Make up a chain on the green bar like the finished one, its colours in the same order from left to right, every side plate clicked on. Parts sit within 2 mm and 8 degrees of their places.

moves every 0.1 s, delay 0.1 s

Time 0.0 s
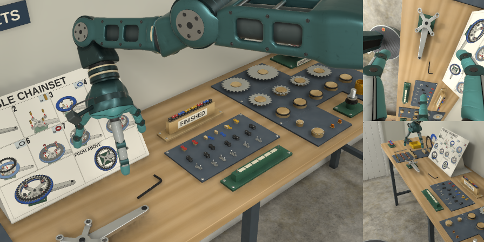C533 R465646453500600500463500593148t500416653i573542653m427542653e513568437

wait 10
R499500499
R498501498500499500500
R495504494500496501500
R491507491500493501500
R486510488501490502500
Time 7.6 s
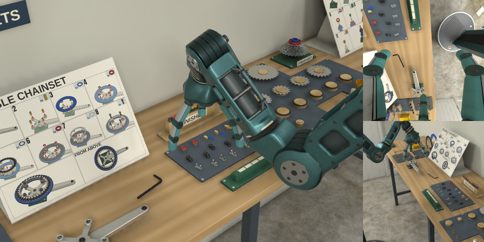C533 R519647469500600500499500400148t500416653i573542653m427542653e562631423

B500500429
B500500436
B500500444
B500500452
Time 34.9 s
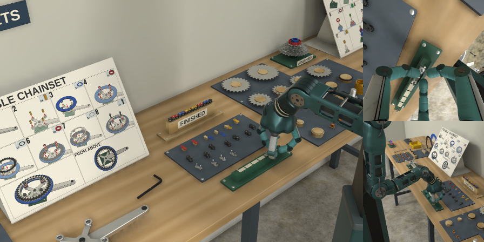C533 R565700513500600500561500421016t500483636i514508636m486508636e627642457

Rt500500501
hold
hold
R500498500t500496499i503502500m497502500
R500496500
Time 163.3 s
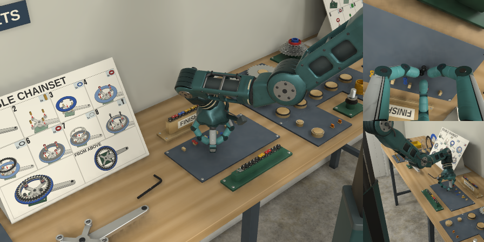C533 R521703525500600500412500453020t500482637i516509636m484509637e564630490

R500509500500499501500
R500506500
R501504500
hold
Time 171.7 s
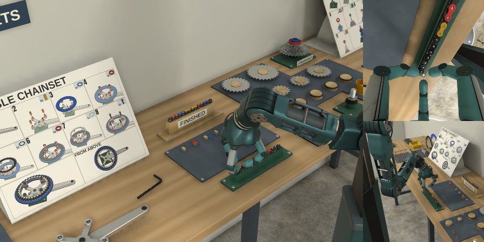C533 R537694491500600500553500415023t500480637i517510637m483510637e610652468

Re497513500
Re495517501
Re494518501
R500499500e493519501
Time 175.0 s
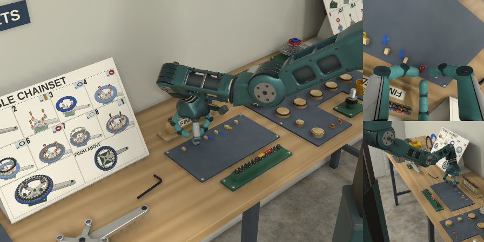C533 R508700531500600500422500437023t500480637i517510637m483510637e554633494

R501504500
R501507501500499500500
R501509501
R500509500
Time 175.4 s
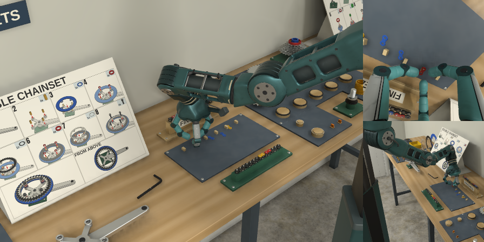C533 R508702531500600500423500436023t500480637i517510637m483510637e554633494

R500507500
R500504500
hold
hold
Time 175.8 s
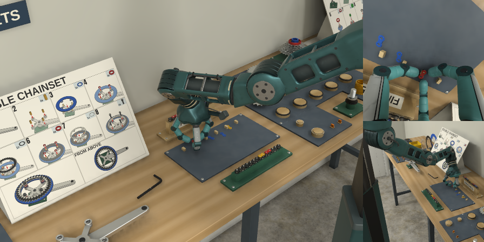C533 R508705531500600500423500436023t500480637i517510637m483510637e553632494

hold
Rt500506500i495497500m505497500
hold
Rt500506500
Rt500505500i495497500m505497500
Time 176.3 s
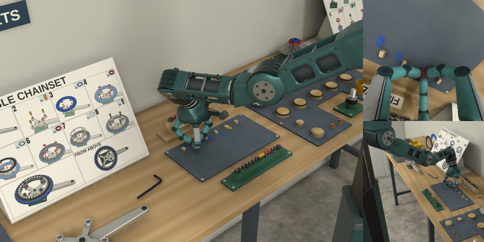C533 R508705531500600500423500436013t500486637i513508637m487507637e553633494

Rt500504500i495497500m505497500
Rt500504500m505497500
Rt500501498i498499497m502499497
Ri498499497m502499497
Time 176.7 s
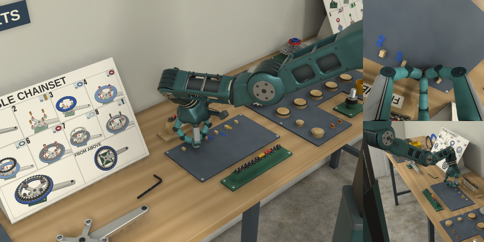C533 R508704531500600500423500436007t500488638i511506638m490506638e553632494

hold
Rt500501499i499499499m501499499
hold
hold
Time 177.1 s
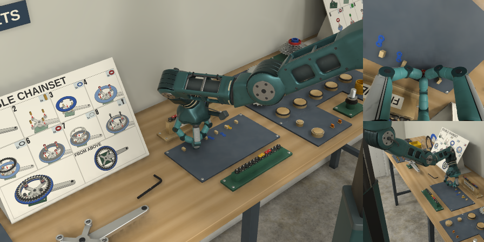C533 R508705531500600500423500436008t500488636i511506636m490506636e553633494

R500498500
R500496500500499500500
R501492499500498500500
R504489496500495500500
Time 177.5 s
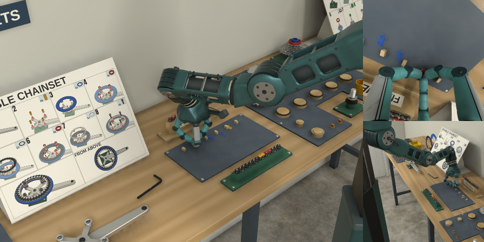C533 R508703531500600500424500435008t500488636i511506636m490506636e554634494

R509488489500488500500
R515489482500480500500
R520491475500472500500
R524493471500466500500
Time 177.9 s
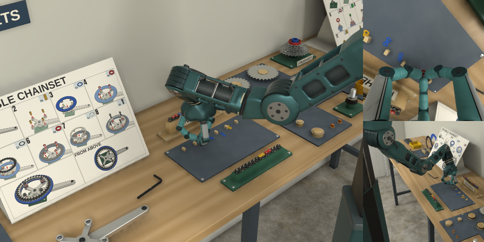C533 R512699526500600500439500421008t500488636i511506636m490506636e561643489

R530494465500459500500
R535495459500452500500
R537497457500449500500
R536499458500451499500
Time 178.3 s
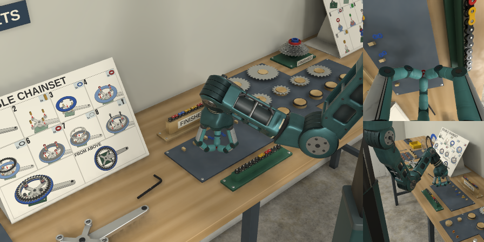C533 R526696510500600500498500400008t500488636i511506636m490506636e582659477

R531501463500456499500
R525502470499464500500
R517502479499475500500i500499499m500499499
R510502487500485500500
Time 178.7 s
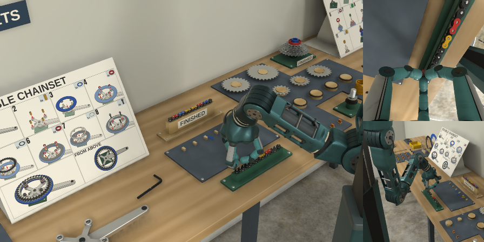C533 R539696495500600500558500418008t500488636i511506636m490506636e608666468

R505502494500492500500
R502501498499497500500
hold
hold
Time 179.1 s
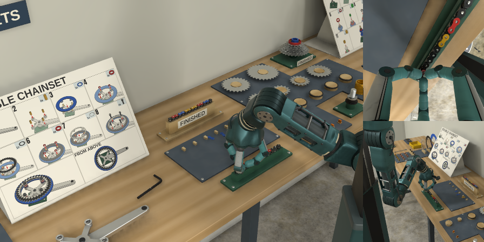C533 R540697493500600500564500423008t500488636i511506636m490506636e611666468

hold
R500501500
R500503500
R500503500
R500502499
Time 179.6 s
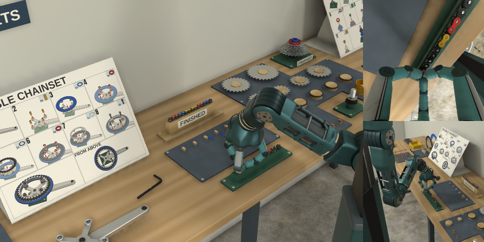C533 R540697493500600500563500423008t500488636i511506636m490506636e611666468

R501501500
R502501501
R501501501
R499501501
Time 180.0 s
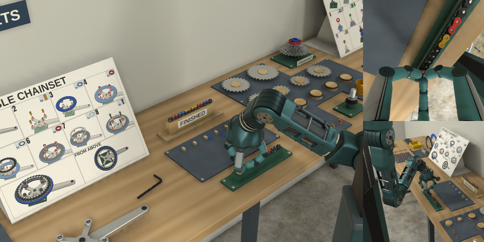C533 R541698494500600500563500423008t500488636i511506636m490506636e611667468

R499500500
R499500499
hold
R500500500
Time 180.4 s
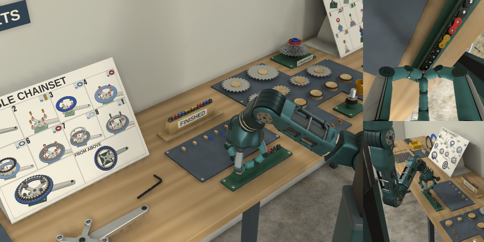C533 R540698494500600500563500423008t500488636i511506636m490506636e611666468

hold
hold
hold
Rt500501500i500499500m500499500
Rt500500499
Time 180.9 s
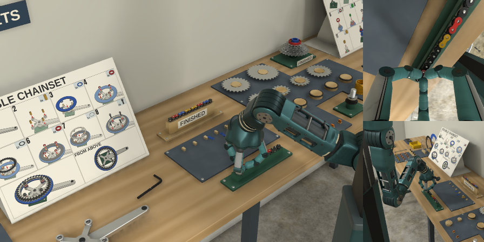C533 R540698493500600500563500423008t500488636i511506636m490506636e611666468

Rt500499500i501501500m499501500
Rt500498500i502501500m498501500
Rt500497500i503502500m497502500
Rt500495500i505503500m495503500
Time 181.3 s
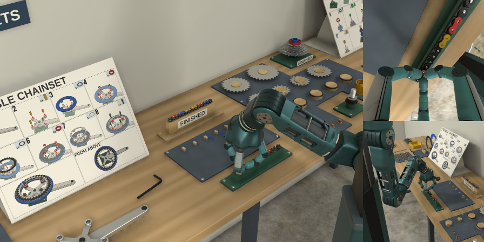C533 R540698494500600500563500423009t500487636i511507636m489506636e611667468

Rt500495500m495503500
Rt500496501
Ri502501501
hold
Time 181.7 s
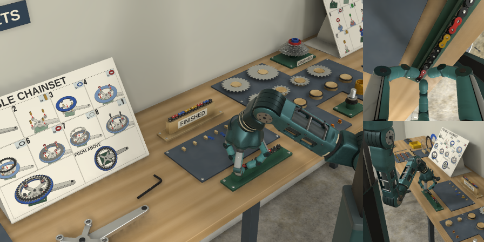C533 R540698494500600500563500423022t500481636i516509636m483510636e611666468

hold
R500499500
R500497502
R500495504500502500500
R499495512500508500500
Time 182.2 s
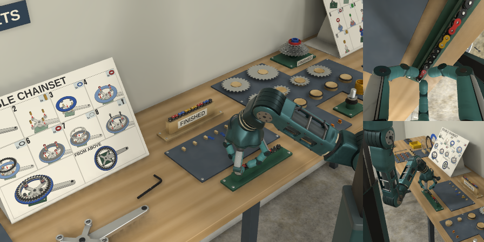C533 R540697494500600500562500422022t500480637i517510637m483510636e610666468

R498497524500517500500
R496499538500526500500
R494501551500534500500
R493503559500539500500
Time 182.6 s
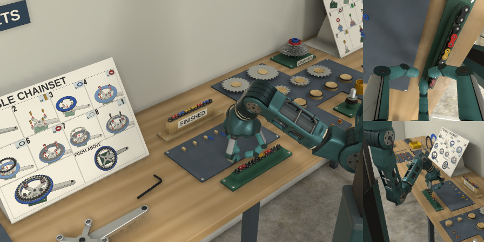C533 R538696509500600499531500405022t500480637i517510637m483510636e601665472

R494506563501542499500
R494508560501540499500
R495509553501535500500
R496508541501527500500
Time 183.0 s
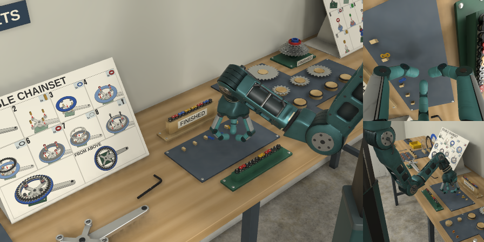C533 R536699532500600499479499402022t500480637i517510637m483510636e589661482

R498507527501519500500
R499505514501510500500
R499502505501504500500
hold
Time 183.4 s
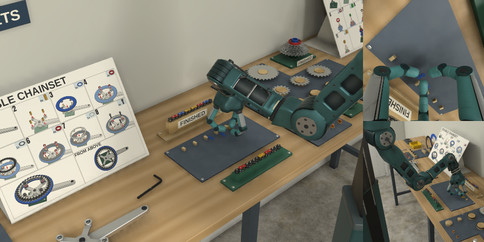C533 R535702543500600500456500410022t500480637i517510637m483510636e581656490

hold
hold
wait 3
R501502500
R502505500
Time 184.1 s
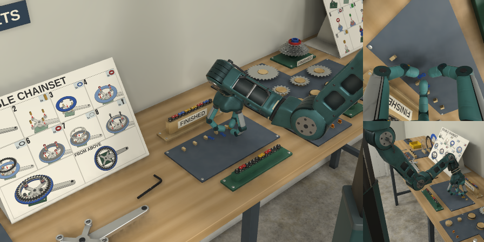C533 R535702542500600500456500410022t500480637i517510637m483510636e581656490

R503508500
R503510501500499500500
R501509501
R500506500
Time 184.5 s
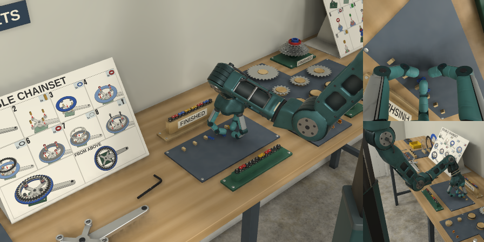C533 R536706543500600500457500410022t500480637i517510637m483510636e582656490

R501502501
R504501502m499500501
R507501504
R510501505
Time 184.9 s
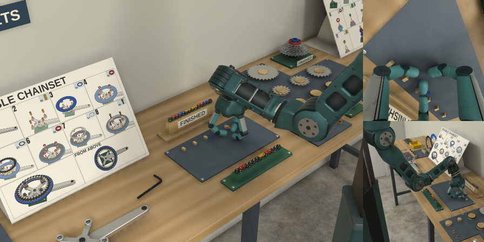C533 R536706543500600500457500410022t500480637i517510637m484510635e583657490

R510501504m499500502
R508501503
R504499502
R501498501500501500500
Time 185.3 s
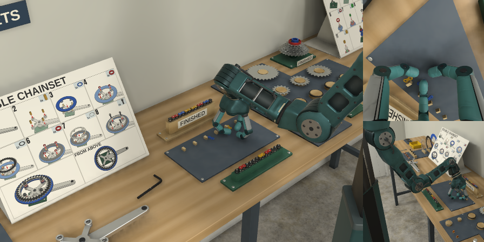C533 R540706545500600500457500410022t500480637i517510637m483510636e585657490

R498494501500507500500
R494490501500516500500
R488491501499528500500m500500499
R486494502499536499500
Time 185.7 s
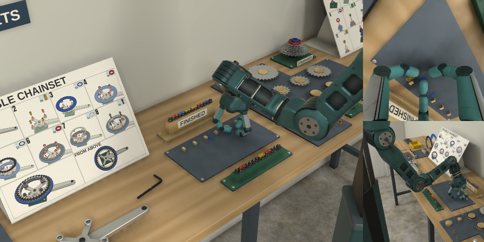C533 R539704545499600500447500415023t500480637i517510637m483510637e582656491

R489497502500529499500
R494499501500516500500
R498500500500506500500
hold
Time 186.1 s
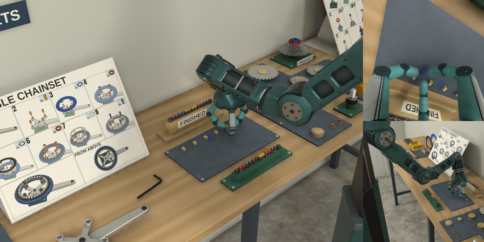C533 R534703546500600500417500444023t500480637i517510637m483510636e573649497

hold
hold
hold
R500504500500499500500
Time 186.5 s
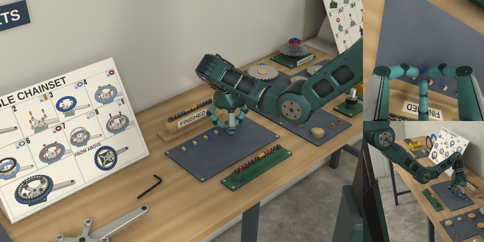C533 R534702546500600500417500444023t500480637i517510637m483510636e573649497

R500507500500498500500
R500509499500497500500
R500508500
R500507500
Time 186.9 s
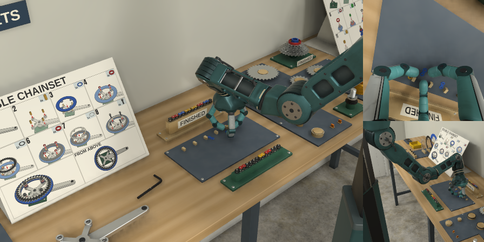C533 R534705546500600500419500441023t500480637i517510637m483510636e573649497

hold
hold
R500502500t500503500i498499500m502499500
Rt500505500i496498500m504498500
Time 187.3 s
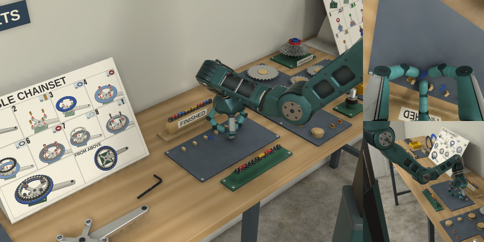C533 R534707546500600500419500441022t500481636i517510636m483510636e574649497

hold
R500501500t500504500i496498500m504498500
Rt500504500i496498500m504498500
Ri496498500m504498500
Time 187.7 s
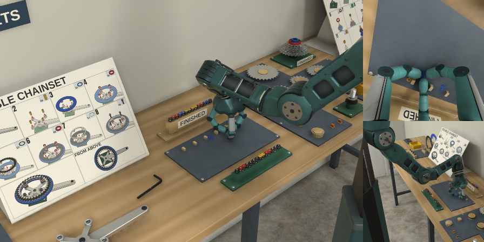C533 R534707546500600500419500441013t500486636i513507636m487508636e574649497

Rt500499500i499500500m501500500
Rt500500499i498499499m502499499
Rm502499498
Rt500502499i498499499m502499499
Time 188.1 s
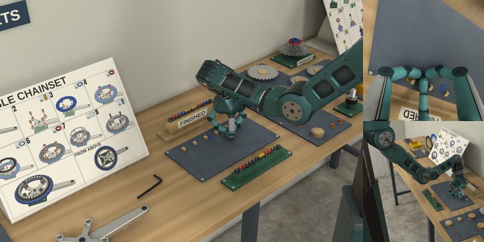C533 R534707546500600500419500441011t500486636i511507636m488507636e574649497

hold
hold
Rt500501500i499499500m501499500
Rt500499500i499500500m500500499
Ri501501500m499501500
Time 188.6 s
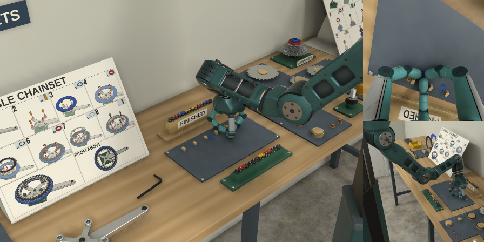C533 R534707546500600500419500441011t500486636i511507636m488507636e574649497

Rt500498500i502501500m498501500
Rt500497500i503502500m497502500
Rt500496500i504502500m497502500
Rt500495501i505503501m495503501
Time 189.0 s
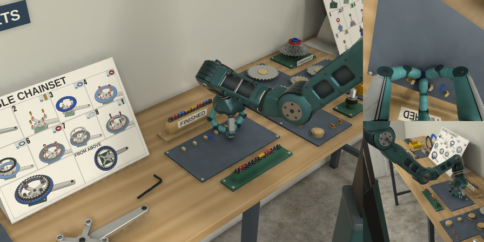C533 R534707546500600500419500441013t500485636i512507636m487508636e574649497

Rt500495501
Rt500496501i504502501m496502501
hold
R500500500
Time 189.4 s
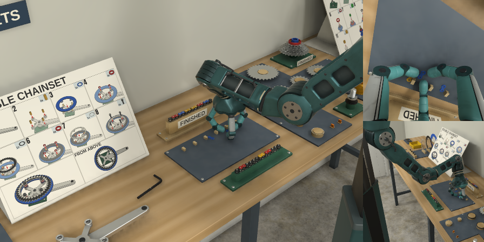C533 R534707546500600500419500441024t500479636i517510636m482510636e574649497

R500498500
R500495500500501500500
R500491502500503500500t500501500i499500500m501499500
R501490503500505500500
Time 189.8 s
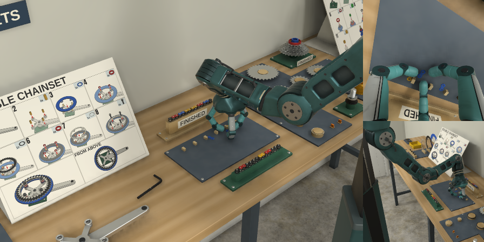C533 R534705546500600500419500442026t500479637i518510636m481511636e574649497

R501492503500506500500
R501496502500505500500t500501500
hold
hold
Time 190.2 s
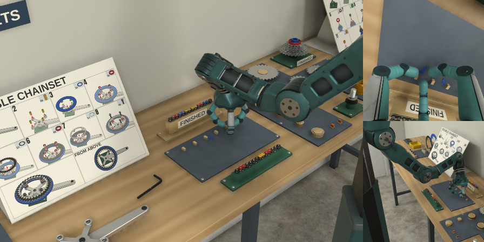C533 R535702547500600500415500448023t500480636i517510636m483510636e573648498

hold
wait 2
R500503500500502500500
R500507500500503500500
R500509500
